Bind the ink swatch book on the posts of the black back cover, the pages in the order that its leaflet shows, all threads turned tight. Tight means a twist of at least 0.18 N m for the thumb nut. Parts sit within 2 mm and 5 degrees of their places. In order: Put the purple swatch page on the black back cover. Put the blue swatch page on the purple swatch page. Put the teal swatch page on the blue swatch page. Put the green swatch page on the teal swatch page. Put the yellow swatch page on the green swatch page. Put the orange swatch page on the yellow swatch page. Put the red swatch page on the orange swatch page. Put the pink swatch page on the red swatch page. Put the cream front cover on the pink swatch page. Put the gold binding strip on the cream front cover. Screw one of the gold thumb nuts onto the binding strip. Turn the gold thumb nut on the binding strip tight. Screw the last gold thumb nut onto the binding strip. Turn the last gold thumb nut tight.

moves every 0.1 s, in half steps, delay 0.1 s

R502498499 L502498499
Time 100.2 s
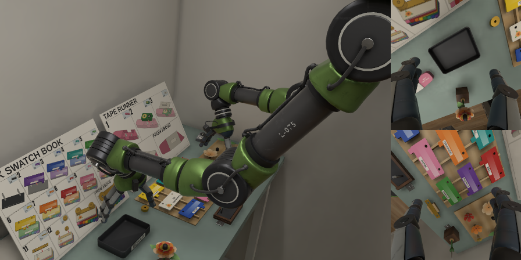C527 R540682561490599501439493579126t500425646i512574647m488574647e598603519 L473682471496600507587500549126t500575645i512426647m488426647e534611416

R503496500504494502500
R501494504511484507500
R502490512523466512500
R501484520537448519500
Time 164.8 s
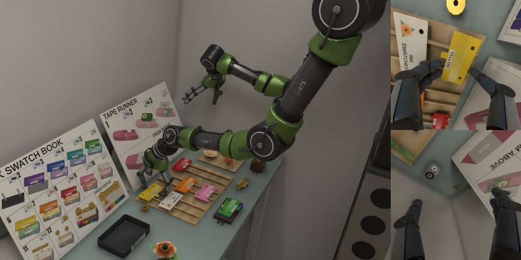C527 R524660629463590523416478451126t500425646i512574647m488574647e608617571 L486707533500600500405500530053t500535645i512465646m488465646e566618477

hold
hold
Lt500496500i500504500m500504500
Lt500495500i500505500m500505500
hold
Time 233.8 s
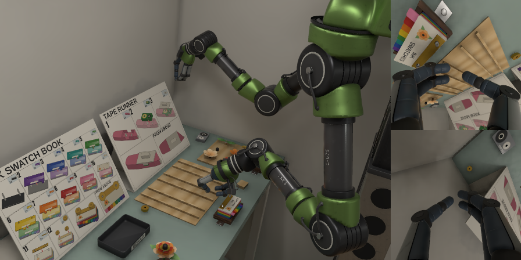C527 R497647654472594520550532419007t500487646i512512647m488512647e588636588 L536694516473592529405480475020t500519629i512482631m488482631e602649425

R502612499
R502612499496498497500
R502612499496498497500
R502612499495500498500
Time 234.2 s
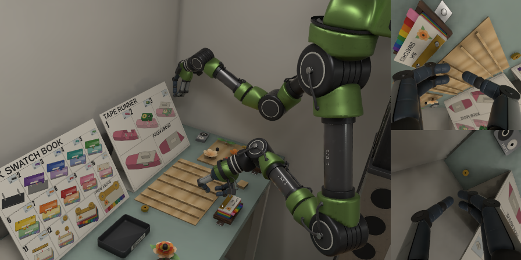C527 R497666654473595518550529419007t500487646i512512647m488512647e592640586 L536695516473592529405480475020t500519629i512482631m488482631e602649425

R503612498495500498500
R503612498495500498500
R502608499496500497500
R502598499496500497500
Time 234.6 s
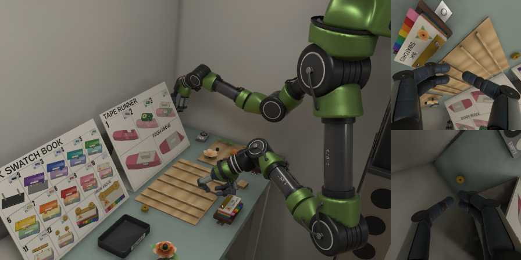C527 R497685654474596514551526418007t500487646i512512647m488512647e594641585 L536695516473592529405480475020t500519629i512482631m488482631e602649425

R502582499
R502558499
R502538499
R502520499
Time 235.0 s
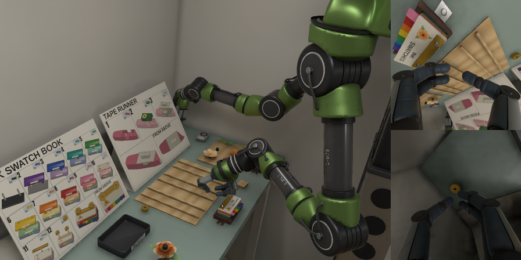C527 R497698654476596513551524418007t500487646i512512647m488512647e593640586 L536695516473592529405480475020t500519629i512482631m488482631e602649425

R502510499
hold
hold
hold
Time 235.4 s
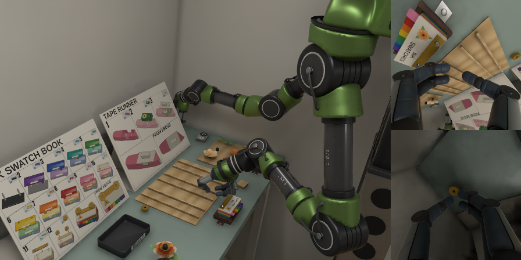C527 R497701654476596513551524418007t500487646i512512647m488512647e593640586 L536695516473592529405480475020t500519629i512482631m488482631e602649425

hold
R503502498
R503508498
R503512498
R502514499
R502512499
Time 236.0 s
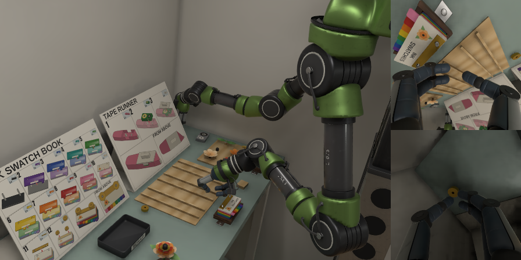C527 R498702654476596513551524418007t500487646i512512647m488512647e593640586 L536695516473592529405480475020t500519629i512482631m488482631e602649425

R502514499
R501512497498500501500
R502512499
R502512499
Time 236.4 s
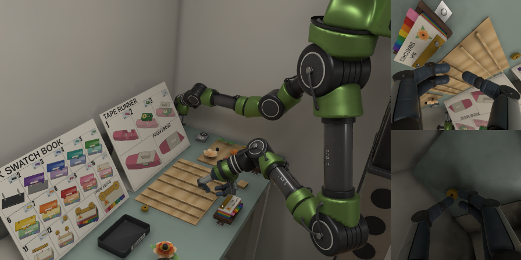C527 R498705654475596513551524418007t500487646i512512647m488512647e592640586 L536695516473592529405480475020t500519629i512482631m488482631e602649425

R502512499
R502510499
R502508499
R502506499
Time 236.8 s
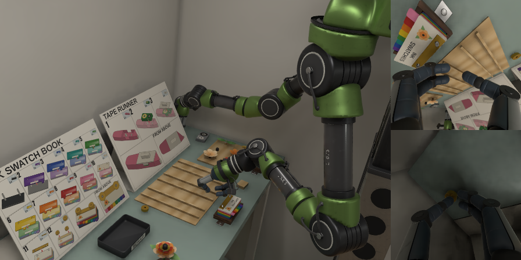C527 R498707654475596512551524417007t500487646i512512647m488512647e592639587 L536695516473592529405480475020t500519629i512482631m488482631e602649425

R502498499
Rt500499500
hold
hold
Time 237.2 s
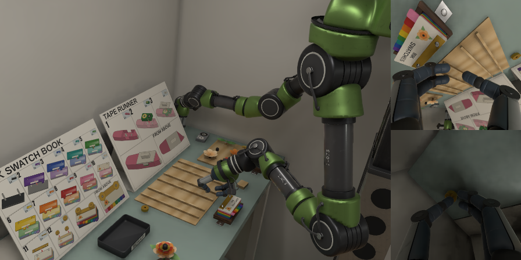C527 R498707654475596512551524418007t500487645i512512647m488512647e592639587 L536695516473592529405480475020t500519629i512482631m488482631e603649426

hold
hold
Rt500499500
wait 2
R502500499
R502502499t500501500
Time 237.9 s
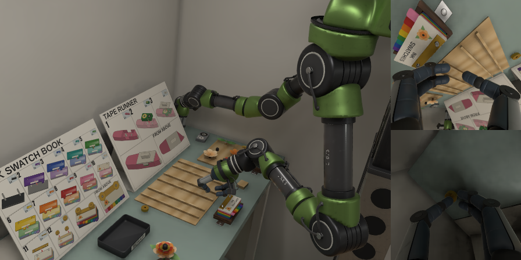C527 R498707654475596512551524417008t500486645i512512647m488512647e592639587 L536695516473592529405480475020t500519629i512482631m488482631e602649425

hold
R507504496
R515504494
R524502489
R533502486
R538504486
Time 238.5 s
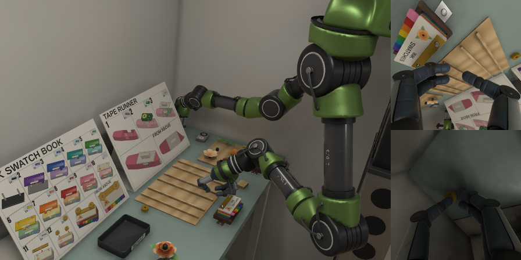C527 R499707653475596513551524418009t500486646i512512647m488512647e593640586 L536695516473592529405480475020t500519629i512482631m488482631e602649425

R540502485
R538500486
R538500486
R532502487
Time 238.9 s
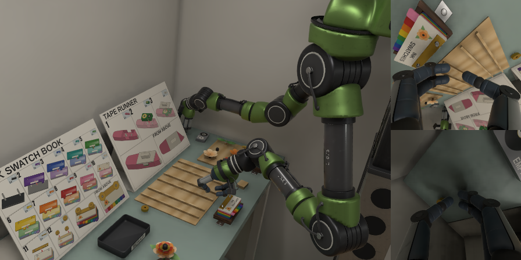C527 R505707651475596512551524418007t500487645i512512647m488512647e599645583 L536695516473592529405480475020t500519629i512482631m488482631e602649425

R526504490
hold
R510500497
hold
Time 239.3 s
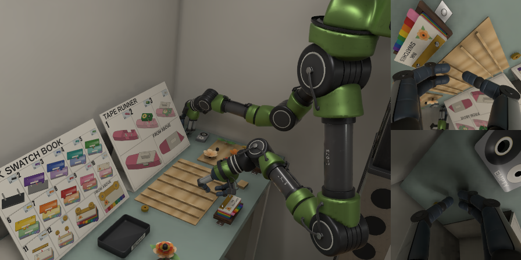C527 R509708649475596512551524417007t500487645i512512647m488512647e604647580 L536695516473592529405480475020t500519629i512482631m488482631e603649426

hold
hold
R502490499499500498500
R500478500498500497500t500496500i500504500m500504500
R497462502496500493500t500487500i500513500m500513500
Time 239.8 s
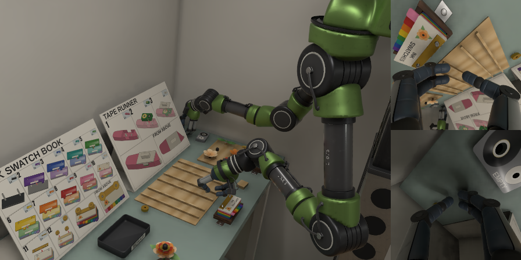C527 R510708649476596512551523417007t500487645i512512647m488512647e604647580 L536695516473592529405480475020t500519629i512482631m488482631e603649426

R490454503494500490500t500487500i500514500m500514500
R476458511495502487500i500510500m500510500
R462470519494502485500t500496500
R452484525492504486500
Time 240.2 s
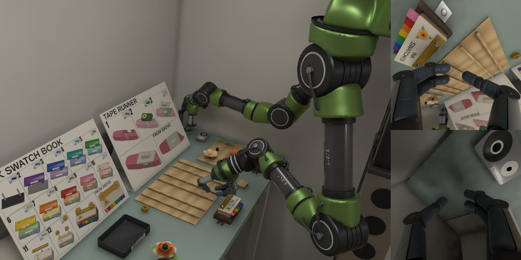C527 R509702650479597510552520417031t500475645i512523647m488523647e600645582 L536695516473592529405480475020t500519629i512482631m488482631e603649426

R448492527492504486500
R452498525493504488500
R459498521494504490500
R473500513496502493500
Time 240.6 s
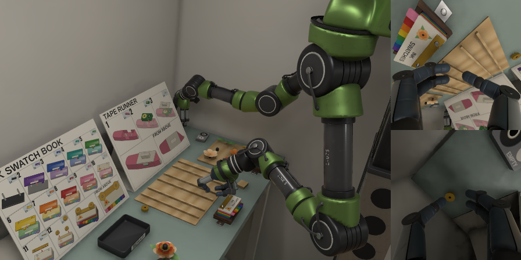C527 R500700654489599506552511415035t500473646i512526647m488526647e588635590 L536695516473592528405480475020t500519629i512482631m488482631e602649425

R485502506
R497504502499500498500
R500504500
hold
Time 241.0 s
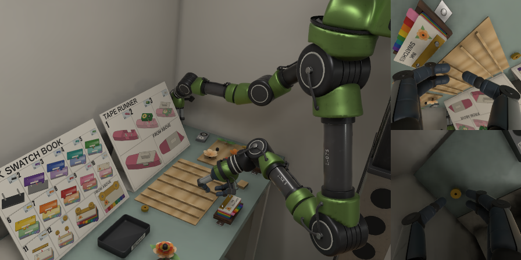C527 R496701656492600504551508414035t500473646i512526647m488526647e581629593 L536695516473592529405480475020t500519629i512482631m488482631e602649425

hold
hold
hold
R499500498
R499504498
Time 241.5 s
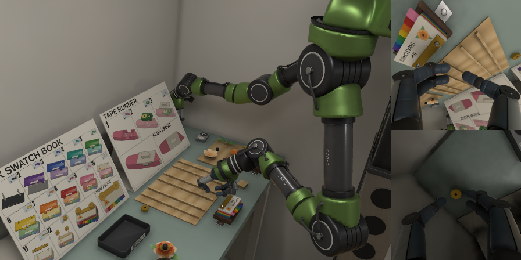C527 R496701656492600504551507414035t500473646i512526647m488526647e581628594 L536695516473592529405480475020t500519629i512482631m488482631e602649425

R496508497
R499512498
R499512498
R502512499
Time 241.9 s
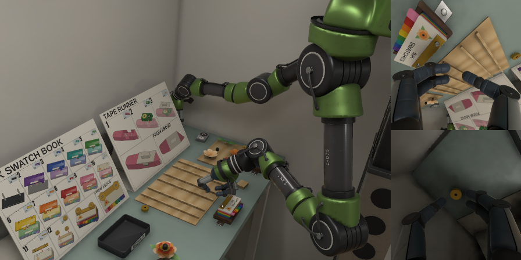C527 R496703656492600504551507414035t500473646i512526647m488526647e580627594 L536695516473592529405480475020t500519629i512482631m488482631e602649425

R502512499
R502512499
R502514499
R503512498
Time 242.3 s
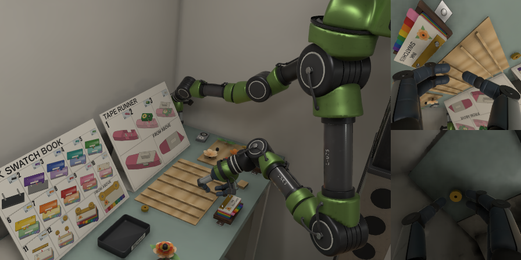C527 R496706656492600504551507414035t500473646i512526647m488526647e579626595 L536695516473592529405480475020t500519629i512482631m488482631e602649425

R502512499
R502510499
R503508496499500498500
R506504494497498495500
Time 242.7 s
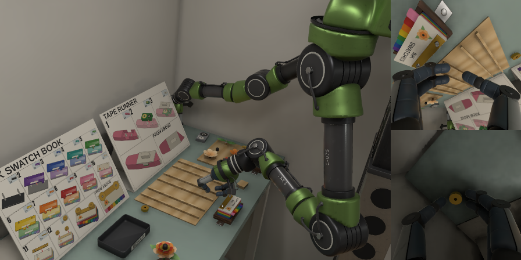C527 R496708656492600504551507414035t500473646i512526647m488526647e578624595 L536695516473592529405480475020t500519629i512482631m488482631e602649425

R509502491496496493500
R510500490496496493500
R512500489496496493500
R512498489498496492500
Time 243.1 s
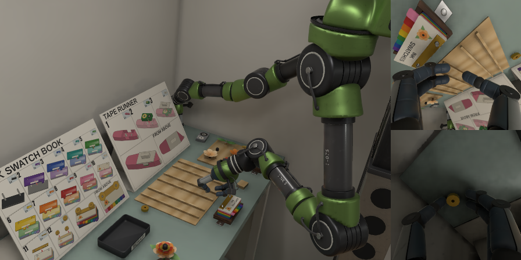C527 R497709655496600502553504415036t500473646i512526647m488526647e577623596 L536695516473592529405480475020t500519629i512482631m488482631e602649425

R512498489498494492500
R510498490
hold
hold
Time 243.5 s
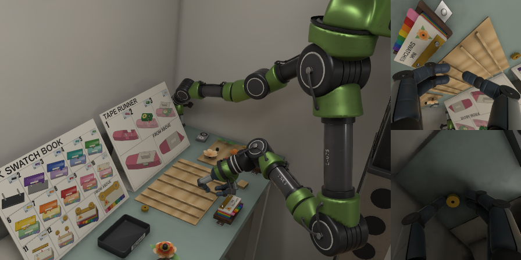C527 R498709653500600501555501417036t500473646i512526647m488526647e577623595 L536695516473592529405480475020t500519629i512482631m488482631e602649425

hold
R503498498
hold
R502498499
R498498501
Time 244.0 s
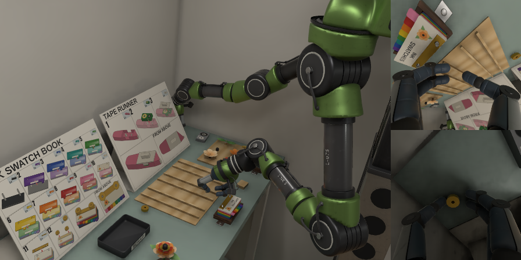C527 R498709653500600501555501417036t500473646i512526647m488526647e578624595 L536695516473592529405480475020t500519629i512482631m488482631e602649425

Rt500506500i500494500m500494500
R498496501t500503500i500499500m500499500
Rt500510497i500493498m500493498
Rt500505500i500495500m500495500
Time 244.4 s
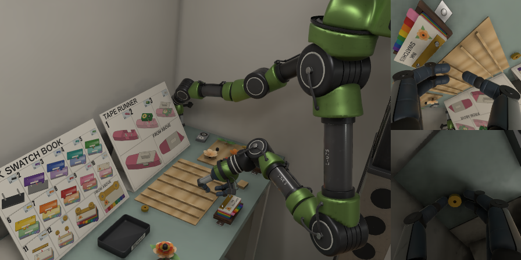C527 R498709653500600501555501417029t500476646i512523647m488523647e577623596 L536695516473592529405480475020t500519629i512482631m488482631e602649425

hold
Rt500502501i500497501m500497501
Rt500503499i500498499m500498499
Rt500514494i500490496m500489496
Rt500523489i500483493m500482493
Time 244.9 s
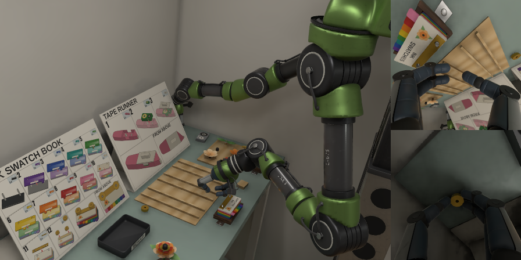C527 R498709654500600501555501417019t500482645i512518646m488519647e577623596 L536695516473592529405480475020t500519629i512482631m488482631e602649425

R502498499t500522489i500483493m500481492
Rt500515493i500487495m500484494
Rt500514494i500488496
hold
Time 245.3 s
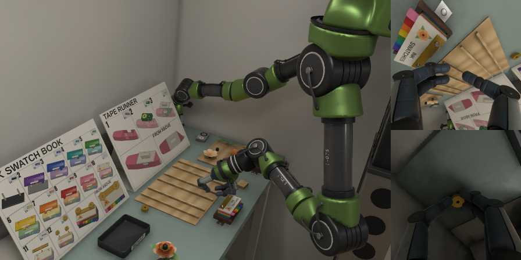C527 R498709654500600501555501417014t500486643i512515645m488518646e576623596 L536695516473592529405480475020t500519629i512482631m488482631e602649425

hold
R505484497 L499484498
R510468494501500502500 L492470498
R528454489502502508500 L473452492499498503500
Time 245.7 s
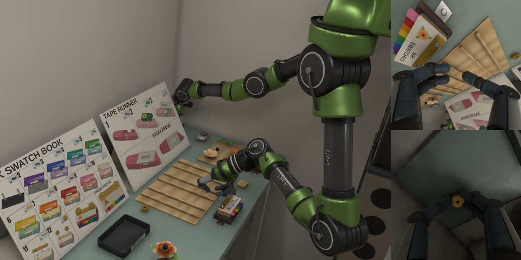C527 R498709654500600501555501417014t500485643i512515645m488518646e577623596 L536694516473592528405480475020t500519629i512482631m488482631e603649425

R545446482505504513500 L451444486497496504500
R568442471507506517500t500516493i500486495m500482493 L427432481494494506500
R585438459508504518500t500519492i500484494m500480492 L410424479493494508500
R599438447508504518500t500521490i500483493m500478491 L399418476493492508500
